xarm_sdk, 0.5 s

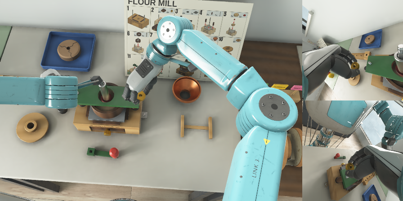R 452 -82 222, -3 6 -100, -66 75 6, 22, tips 15 27 125, 24 64 126, 6 64 125. L 446 147 210, 1 3 -100, -69 -73 -3, 22, tips 15 -28 125, 25 -65 125, 6 -65 125. Base. Camera 119 -123 918, 42 1 -91, 6 -100 2
right.set_servo_cartesian([452.4, -81.6, 221.6, 176.4, 1.1, -138.8])
right.set_gripper_position(195)
right.move_thumb(15.1, 27.2, 124.6)
right.move_index(23.8, 64.3, 125.8)
right.move_middle(6.2, 64.2, 125.0)
left.set_servo_cartesian([446.3, 147.0, 209.6, -178.5, 1.0, -43.5])
left.set_gripper_position(195)
left.move_thumb(15.3, -28.4, 124.6)
left.move_index(24.6, -65.3, 125.5)
left.move_middle(6.5, -65.4, 124.8)
base.move(0.0, 0.0, 0.0)

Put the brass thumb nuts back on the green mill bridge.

right.set_servo_cartesian([479.5, -61.6, 193.7, 176.9, 2.1, -120.1])
right.set_gripper_position(65)
right.move_thumb(16.2, 40.5, 121.3)
right.move_index(22.5, 56.2, 123.6)
right.move_middle(6.1, 58.9, 123.1)
left.set_servo_cartesian([478.8, 118.9, 193.5, -177.9, 1.0, -29.9])
left.set_gripper_position(62)
left.move_thumb(16.3, -42.5, 120.9)
left.move_index(23.2, -57.6, 123.4)
left.move_middle(6.3, -58.7, 122.5)
base.move(-0.1, 0.0, 0.0)
